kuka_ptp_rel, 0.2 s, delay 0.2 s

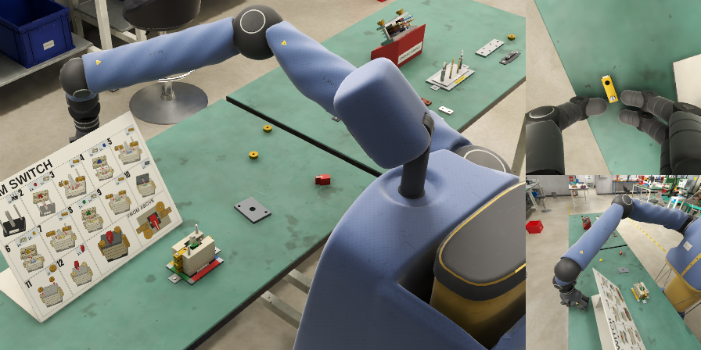R joints 108 -2 -125 60 -68 33 -11, 946 93 3, 0 0 -100, -96 27 0, 16, tips 0 -20 159, 15 19 160, -15 19 160. Torso joints 559. Base. Camera -477 835 1236, 57 -54 -62, -69 -73 0

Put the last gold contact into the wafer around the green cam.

GRIP(5.0)
SET_thumb({thumb_x 0.0, thumb_y 1.0, thumb_z 0.0})
SET_index({index_x 0.0, index_y -1.3, index_z 0.0})
SET_middle({middle_x 0.0, middle_y -1.3, middle_z 0.0})
